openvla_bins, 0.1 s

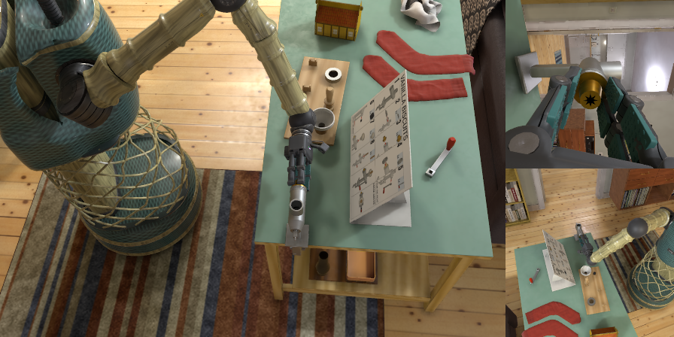R 137 42 1550, -10 86 -50, -39 -50 -78, 33. Base. Camera 1489, -9 -50 -86

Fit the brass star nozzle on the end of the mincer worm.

128 126 129 128 128 128 75 128 128 128
